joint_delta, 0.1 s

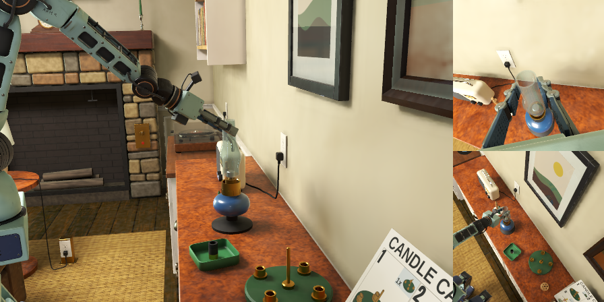R joints 19 13 27 120 31 -11 144, 656 46 308, 84 5 -54, 9 -100 4, 40. Torso joints 377. Camera 145 -1065 542, 40 88 -24, 91 -42 -3

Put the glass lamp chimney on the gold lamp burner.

R508506509503490492507488
